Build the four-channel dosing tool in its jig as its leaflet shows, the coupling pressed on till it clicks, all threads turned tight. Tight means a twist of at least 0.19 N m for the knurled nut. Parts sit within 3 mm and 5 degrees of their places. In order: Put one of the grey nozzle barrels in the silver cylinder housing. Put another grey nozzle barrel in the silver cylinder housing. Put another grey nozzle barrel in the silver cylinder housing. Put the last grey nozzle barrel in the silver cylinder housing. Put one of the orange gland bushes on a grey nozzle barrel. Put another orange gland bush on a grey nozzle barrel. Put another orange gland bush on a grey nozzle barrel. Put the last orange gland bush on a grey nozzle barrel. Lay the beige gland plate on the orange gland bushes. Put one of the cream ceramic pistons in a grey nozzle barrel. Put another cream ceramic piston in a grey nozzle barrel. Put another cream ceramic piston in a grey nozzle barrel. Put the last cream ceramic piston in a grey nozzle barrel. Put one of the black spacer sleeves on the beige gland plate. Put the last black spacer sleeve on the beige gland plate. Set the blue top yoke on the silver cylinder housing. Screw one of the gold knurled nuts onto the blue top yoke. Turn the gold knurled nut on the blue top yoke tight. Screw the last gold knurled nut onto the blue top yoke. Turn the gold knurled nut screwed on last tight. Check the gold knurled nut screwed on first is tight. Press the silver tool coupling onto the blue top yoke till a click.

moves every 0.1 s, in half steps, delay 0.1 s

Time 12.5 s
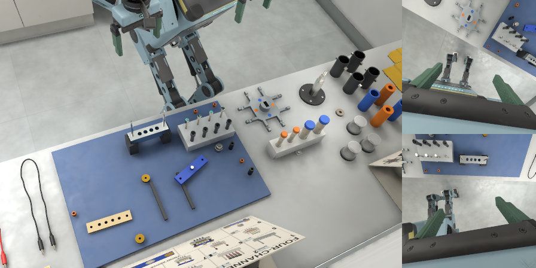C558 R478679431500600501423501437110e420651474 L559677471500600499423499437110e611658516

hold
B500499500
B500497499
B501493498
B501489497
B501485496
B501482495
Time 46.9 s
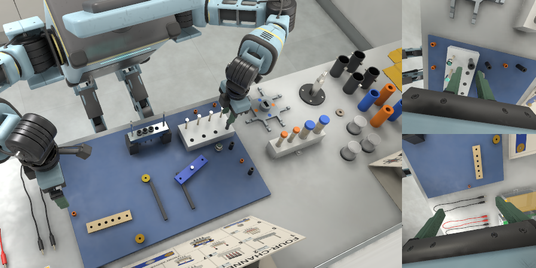C558 R437708340500600501540501408110e370678370 L550739418499600499541500409030e587687485

hold
hold
L498510499
L498520499
L500522500
L500520500
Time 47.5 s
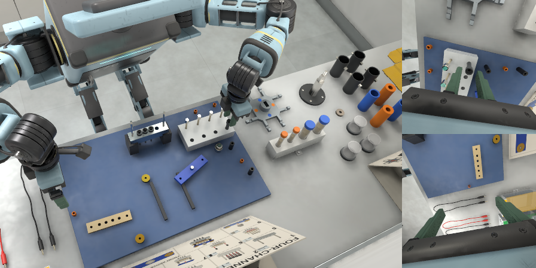C558 R437708340500600501540501408110e370678370 L550743417499600499541500409030e587689485

hold
hold
hold
L500500500500500500483
hold
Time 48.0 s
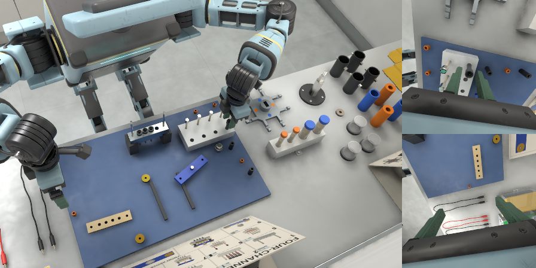C558 R437708340500600501540501408110e370678370 L550745417499600499541500409030e588690485

hold
hold
L500490500
L500472500
L500450500e495474502
L500436500e492464503
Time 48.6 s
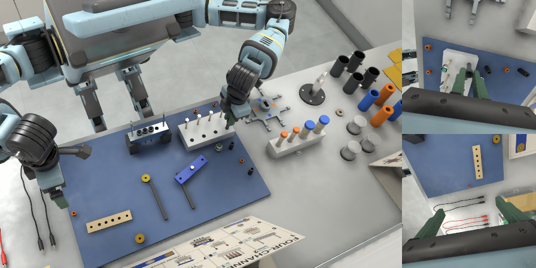C558 R437708340500600501540501408110e370678370 L550743417499600499541500409016e587689485

L487426495
L467422489
L445432480
L425452472
L411472467
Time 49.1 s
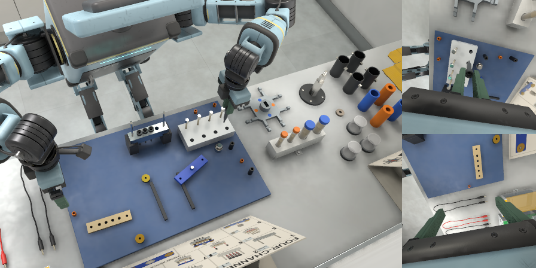C558 R437708340500600501540501408110e370678370 L544724415499600499541500409016e583680481

L405488466e457470432
L404496468e453470435
L403500469
L401500473
L401502482
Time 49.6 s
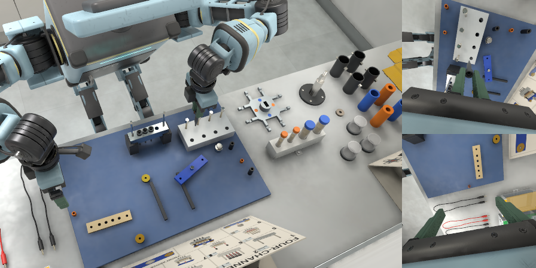C558 R437708340500600501540501408110e370678370 L519720407500600500541500409016e571672463

L402500493
L406504507e448478461
L423512514
L453524512
L478522507
